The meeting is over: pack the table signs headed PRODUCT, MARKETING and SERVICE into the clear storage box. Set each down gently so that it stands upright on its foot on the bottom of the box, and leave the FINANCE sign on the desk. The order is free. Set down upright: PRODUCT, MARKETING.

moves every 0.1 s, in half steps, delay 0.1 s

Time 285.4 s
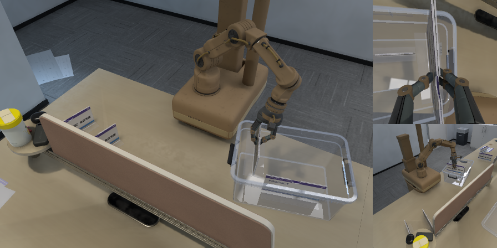C546 R558688408473594479405478523000t500492621i510505622m490505622e542619461

R497586497500502497500
R497584500
R497574500
R499562499
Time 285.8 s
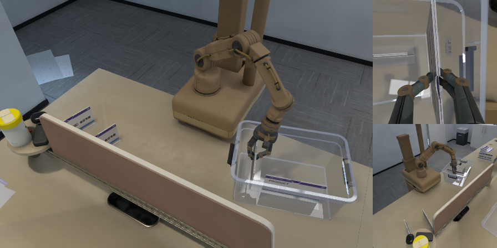C546 R557708407474594479405479525000t500492621i510505622m490505622e545626456

R497548500
R497534500
R497522500
R497514500
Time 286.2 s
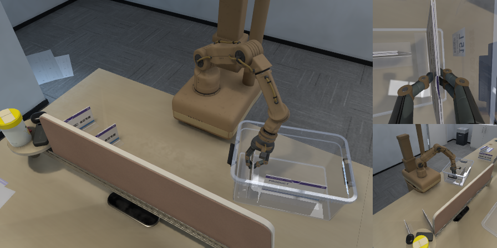C546 R557719407474594479405479525000t500492621i510505622m490505622e547632452

R499508501
R500504500
R499502499
R497500500
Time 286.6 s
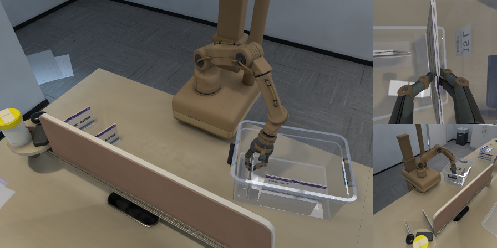C546 R558722407474594479405480525000t500492621i510505622m490505622e548633452

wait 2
Rt500521488i500480488m500482490
Rt500507497i500493497m500493497
Rt500499500i500501500m500501500
Rt500499500m500501500
Rt500499500i500502500m500502500
Rt500498500i500502500m500502500
Rt500494500i500507500m500507500
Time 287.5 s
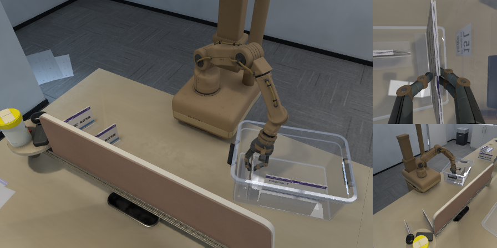C546 R558722407474594479405480525004t500490621i510508623m490508623e548633452

Rt500486500i500513500m500513500
Rt500487500i500514500m500514500
Rm500511500
Rt500496500
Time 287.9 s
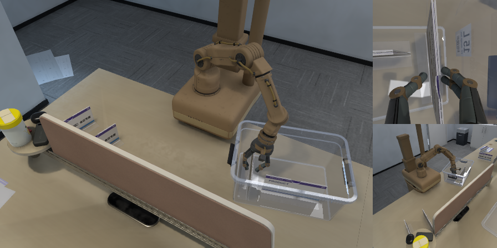C546 R558722407474594479405480525027t500478622i510520623m490519623e548633452

hold
R497496500
R497476503
R499450507
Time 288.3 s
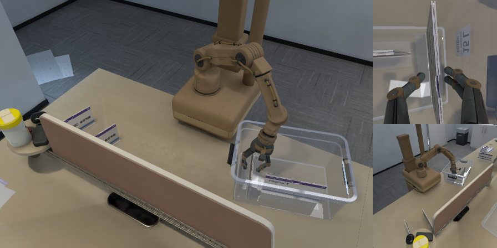C546 R557721407474594479405480525034t500475622i510523623m490523623e547633452

R501426511
R501412511
R493404507503502500500
R482402503503504500500
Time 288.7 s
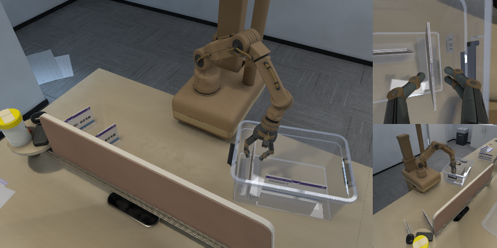C546 R558704409475594479405480525034t500475622i510523623m490523623e545624457

R454418489505506497500
R426440472510508495500
R407462463508510494500
R400482465507510493500
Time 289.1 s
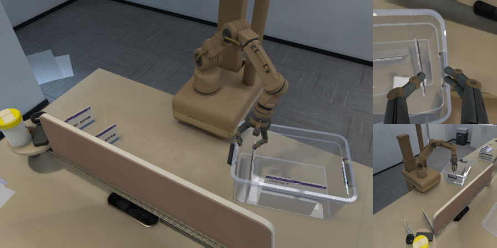C546 R547688406477596485406482529034t500475622i510523623m490523623e537617460

R396494470505510494500
R393500473504510493500
R391504478502510491500
R390506486501510493500
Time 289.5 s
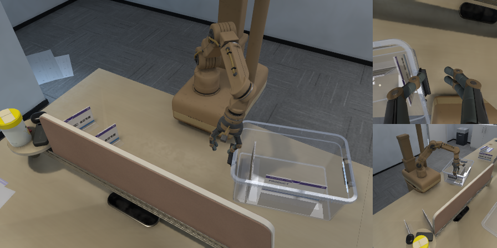C546 R525686399483598490407487535034t500475622i510523623m490523623e526617456

R390506491500510494500
R391504497497510495500
R390504504496510496500
R389504511496508496500
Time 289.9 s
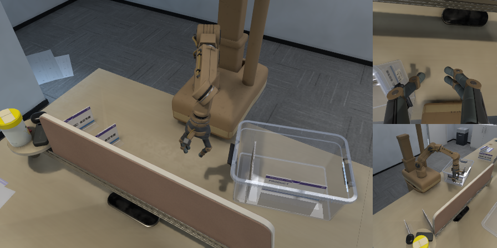C546 R501687398488599490409493542034t500475622i510523623m490523623e515617454

R391504518496508496500
R392504522494510498500
R395504528494510498500
R396506533494510500500
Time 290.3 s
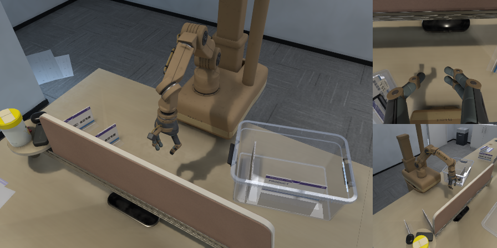C546 R478688401491599487412498548034t500475622i510523623m490523623e504618456

R398506540493510502500
R399506544493510502500
R402506550493510502500
R406508555493510502500
